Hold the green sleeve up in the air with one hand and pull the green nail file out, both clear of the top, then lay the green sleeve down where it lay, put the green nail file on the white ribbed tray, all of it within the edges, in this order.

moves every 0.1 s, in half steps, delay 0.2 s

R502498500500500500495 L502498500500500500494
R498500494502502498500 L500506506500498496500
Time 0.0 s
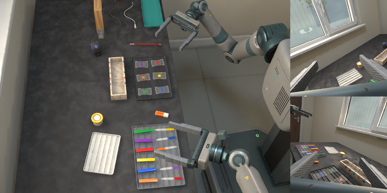C555 R527809546442509419419493558128e623863582 L518777402408516536538517591128e623793309

R494502486504504494488 L494516514500494490489
R487506474508508490500 L485532526500490482500
R481512464510512484489 L477546538500486476487
R475514455514514480500 L473560547501482468500
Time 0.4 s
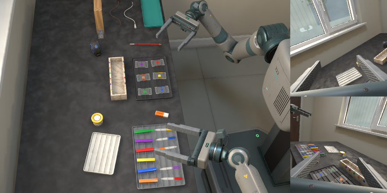C555 R527809545441511420419494559114e623863582 L518778403408519534537516591111e621793310

R471516447516516478490 L469568555501480464487
R469516443518516476500 L469572559501478460500
R469518441518518476489 L469574559501476458487
R471518443518518476500 L471574559501476458500
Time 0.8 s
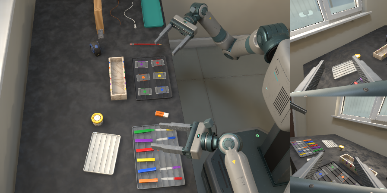C555 R522812537437524426424498564093e621860586 L513788410410534526531509595085e606794318

R473518443518518476489 L471574559501476458487
R475516441518518476500 L471576559501476458500
R477516442518518476490 L471574559501478458489
R479516442518518476500 L473578561501478458500
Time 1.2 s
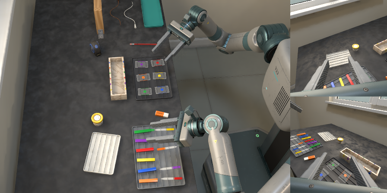C555 R517815528435541436430501572071e612855590 L507801420418555515519502598059e587793332

R481516442518518476489 L475578559501478460492
R483516440519518474500 L475582561501476460500e436516609
R487514440519518474489 L475584559501476460494
R489514438519518474500 L475590561501476458500
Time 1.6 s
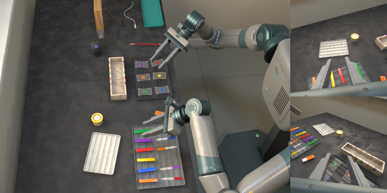C555 R513818519435554446437502578050e596848591 L502812429430571506508499600040e574793349

R491514438518516476492e387448454 L477594562501478460500
R493512440516516478500e397440460 L479594558501480462500
R495510446516514478497e407436466 L481590554501480466500
R499508454512512482500e427444470 L485578544501484472500
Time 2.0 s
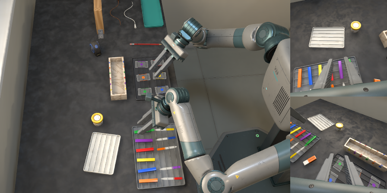C555 R511821509439568459446502584031e577840584 L497827439448586498494498600034e565796367

R501506464510510486500e445456475 L489562534500488478500
R502504476e466472481 L494540520502492486500
R502500486504502496500e480484490 L498520510
hold
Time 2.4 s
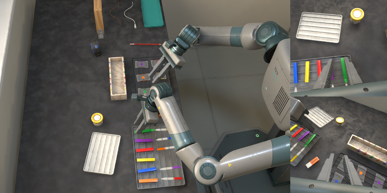C555 R509824501444578471453500588028e564831579 L494842448466594494484500599034e561799381

R502498496500500498500
hold
hold
hold
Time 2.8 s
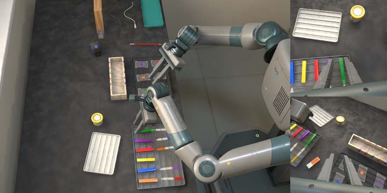C555 R510824500445579472454500589028e561829578 L494844449468595494482500598034e561800384

hold
R504496498 L504496498
R506494496
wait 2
L502496498
